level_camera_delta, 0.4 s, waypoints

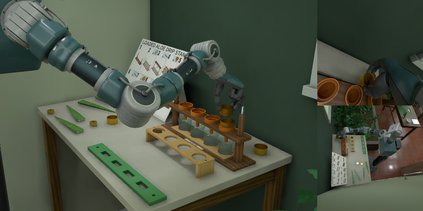R 238 443 1180, 0 100 -1, 93 0 36, 38, tips 16 17 125, 24 70 125, 7 71 126, -10 41 56, -22 42 51. Base. Camera 595, 0 35 94, 100 -1 0

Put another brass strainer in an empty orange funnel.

R455496495500477501486t501512498i500495499m500493498r500501500l500500500 B500500500
